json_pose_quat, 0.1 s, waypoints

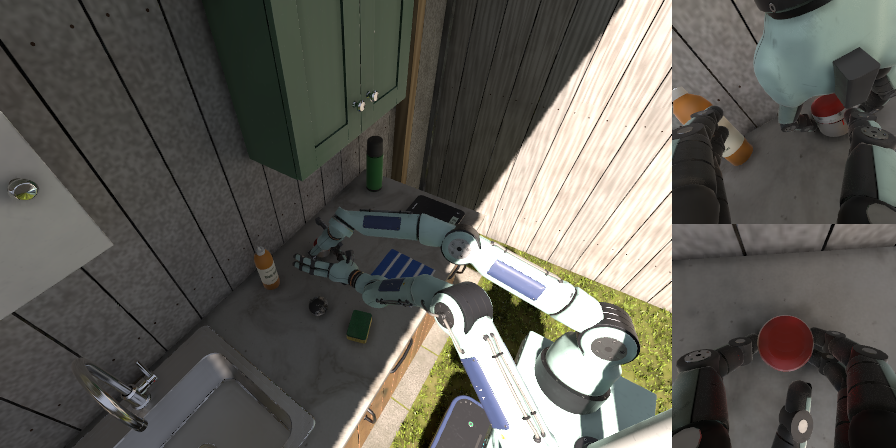R 932 -145 31, 50 -8 -86, -16 -99 0, 57, tips 0 -40 177, 15 39 178, -15 39 178. L 889 -72 91, 99 -11 -13, -15 -89 -42, 152, tips 0 92 177, 15 -91 178, -15 -91 178. Camera 329 456 1030, 46 -53 -72, -80 -60 -7
{"right": {"position": [0.932, -0.145, 0.031], "rotation": [0.020, 0.963, -0.076, 0.259], "gripper": 0.057, "thumb": [0.000, -0.040, 0.177], "index": [0.015, 0.039, 0.178], "middle": [-0.015, 0.039, 0.178]}, "left": {"position": [0.889, -0.072, 0.091], "rotation": [0.110, -0.725, 0.204, -0.649], "gripper": 0.152, "thumb": [0.000, 0.092, 0.177], "index": [0.015, -0.091, 0.178], "middle": [-0.015, -0.091, 0.178]}}

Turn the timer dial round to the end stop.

{"right": {"position": [0.932, -0.145, 0.032], "gripper": 0.039, "thumb": [0.000, -0.017, 0.170], "index": [0.015, 0.022, 0.174], "middle": [-0.015, 0.021, 0.174]}, "left": {"position": [0.896, -0.076, 0.091], "rotation": [0.104, -0.725, 0.207, -0.648]}}
